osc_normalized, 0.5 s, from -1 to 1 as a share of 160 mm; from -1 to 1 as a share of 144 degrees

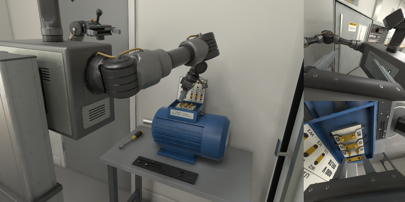R 660 -215 325, -2 36 -93, -100 -7 -1, 43. L 371 61 673, -46 -89 -7, -88 46 -6, 110. Base. Camera -394 -632 701, 81 47 -33, 51 -86 2

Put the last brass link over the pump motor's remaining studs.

[0.008, -0.003, -0.044, 0.003, 0.005, 0.002, 0.31, 0.000, 0.000, 0.000, 0.000, 0.000, 0.000, -1.00, 0.000, 0.000, 0.000]
